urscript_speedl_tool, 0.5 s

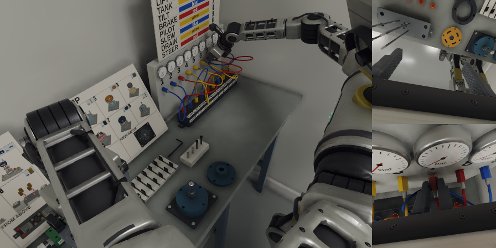R 98 571 1096, -36 77 52, 57 -26 78, 15. L -166 417 232, 0 100 0, 57 0 82, 110. Base. Camera 735, -3 67 74, 100 4 0

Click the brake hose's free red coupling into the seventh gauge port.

speedl(in_tool([0.031, -0.004, 0.015, 0.01, 0.06, -0.01]), a=5) # right
rq_move(255) # right
speedl(in_tool([0.000, 0.000, 0.000, 0.00, 0.00, 0.00]), a=5) # left
rq_move(0) # left
set_base([-0.001, 0.000, -0.002])
